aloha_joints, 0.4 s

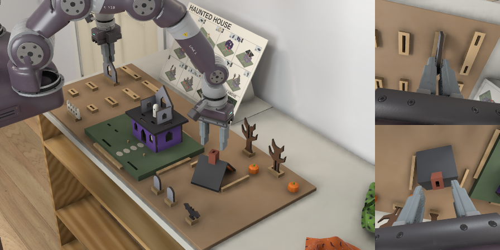R joints 28 44 39 64 0 33 -53, 458 -401 136, 0 0 -100, -42 91 0, 47. L joints 12 57 25 68 0 30 -102, 514 285 107, 0 0 -100, 100 1 0, 11. Torso joints 848. Base. Camera -428 -1518 1107, 49 69 -54, 81 -59 -2
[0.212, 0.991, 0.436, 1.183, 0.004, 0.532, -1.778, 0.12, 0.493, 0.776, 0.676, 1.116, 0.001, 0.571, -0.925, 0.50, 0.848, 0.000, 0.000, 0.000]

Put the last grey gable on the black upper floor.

[0.212, 0.960, 0.435, 1.202, 0.004, 0.545, -1.776, 0.00, 0.493, 0.776, 0.677, 1.116, 0.001, 0.571, -0.925, 0.50, 0.848, 0.000, 0.000, 0.000]
